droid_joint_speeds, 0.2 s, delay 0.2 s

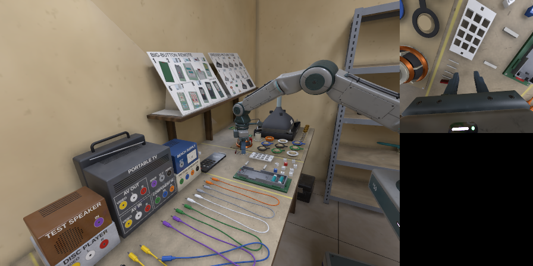R joints 10 55 -15 67 14 61 -47, 678 -194 49, -1 0 -100, -37 93 1, 35. Torso joints 433. Base. Camera 465 689 479, 44 -84 -33, -90 -43 -9

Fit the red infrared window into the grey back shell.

[0.10, 0.27, -0.02, -0.48, 0.06, 0.21, 0.26, 0.68, 0.000, 0.000, 0.000, 0.00]
